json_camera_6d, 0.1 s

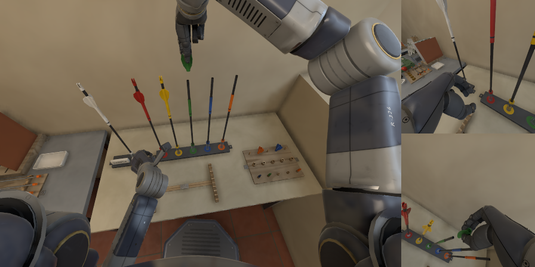R -41 -227 439, 0 60 80, -16 -79 59, 3, tips 15 35 124, 24 54 126, 6 53 126, -10 43 56, -22 42 51. L -200 106 632, 12 16 98, 88 44 -18, 22, tips 16 -28 125, 24 -66 125, 7 -65 126, -10 -40 66, -21 -39 60. Base. Camera 790, 0 -59 -81
{"right": {"position": [-0.041, -0.227, 0.439], "rotation": [-0.988, 0.127, -0.090, -0.156, -0.793, 0.589], "gripper": 0.003, "thumb": [0.015, 0.035, 0.124], "index": [0.024, 0.054, 0.126], "middle": [0.006, 0.053, 0.126], "ring": [-0.010, 0.043, 0.056], "little": [-0.022, 0.042, 0.051]}, "left": {"position": [-0.200, 0.106, 0.632], "rotation": [0.455, -0.886, 0.091, 0.883, 0.436, -0.176], "gripper": 0.022, "thumb": [0.016, -0.028, 0.125], "index": [0.024, -0.066, 0.125], "middle": [0.007, -0.065, 0.126], "ring": [-0.010, -0.040, 0.066], "little": [-0.021, -0.039, 0.060]}, "base": [0.000, 0.000, 0.000]}

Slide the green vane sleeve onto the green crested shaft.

{"right": {"position": [-0.039, -0.227, 0.440], "rotation": [-0.988, 0.125, -0.092, -0.155, -0.796, 0.585], "gripper": 0.000, "thumb": [0.015, 0.042, 0.122], "index": [0.023, 0.050, 0.124], "middle": [0.006, 0.049, 0.124], "ring": [-0.010, 0.042, 0.056], "little": [-0.022, 0.042, 0.051]}, "left": {"position": [-0.200, 0.106, 0.632], "rotation": [0.456, -0.885, 0.091, 0.883, 0.436, -0.176], "gripper": 0.023, "thumb": [0.016, -0.028, 0.125], "index": [0.024, -0.066, 0.125], "middle": [0.006, -0.066, 0.126], "ring": [-0.010, -0.040, 0.066], "little": [-0.021, -0.039, 0.059]}, "base": [0.000, 0.000, 0.000]}
